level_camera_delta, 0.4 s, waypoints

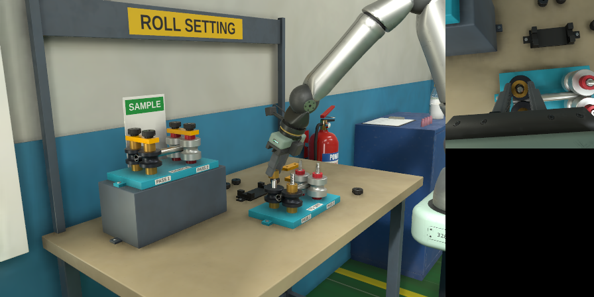R 137 292 1088, -31 91 29, 67 0 74, 28. Base. Camera 1272, -1 20 98, 100 3 0

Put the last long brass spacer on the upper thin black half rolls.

R500525500500500500472 B500500500
